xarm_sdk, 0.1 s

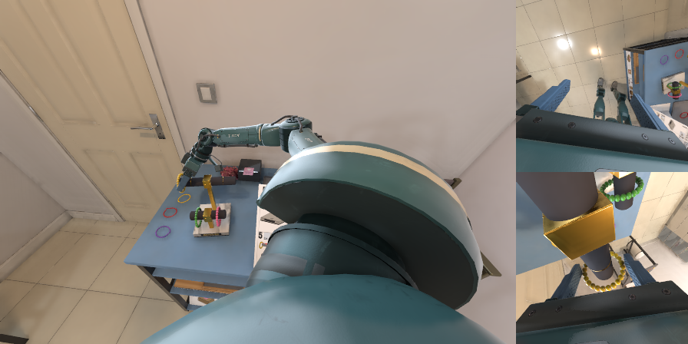R 565 -345 191, 35 50 -79, -54 80 27, 77. L 527 218 500, 0 0 -100, 0 -100 0, 110. Base. Head -59 40. Camera 73 -73 645, 39 -66 -64, -86 -51 0
right.set_servo_cartesian([565.1, -345.0, 191.0, 161.1, 33.4, -156.6])
right.set_gripper_position(591)
left.set_servo_cartesian([526.8, 217.7, 500.3, -180.0, 0.0, 0.1])
left.set_gripper_position(850)
base.move(0.0, 0.0, 0.0)
head.move(-59.2, 39.6)

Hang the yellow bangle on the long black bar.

right.set_servo_cartesian([540.4, -362.1, 191.0, 161.0, 33.4, -156.6])
right.set_gripper_position(522)
left.set_servo_cartesian([526.9, 217.8, 500.2, -180.0, 0.0, 0.1])
base.move(0.0, -0.1, 0.0)
head.move(-59.1, 39.6)
